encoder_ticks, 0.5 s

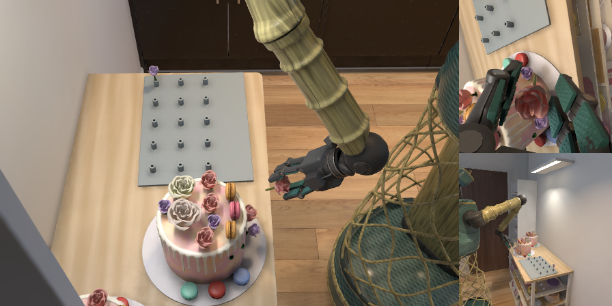R joints 114 14 31 136 63 78 -80, 517 -192 162, 38 -53 -76, -25 73 -63, 43. Torso joints 803. Camera 1009 277 1169, -34 -49 -80, -82 58 0
3342,2205,2403,3595,2763,2939,1142,43,803

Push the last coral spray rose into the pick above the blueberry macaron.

3304,2059,2462,3442,2839,3033,1164,43,802
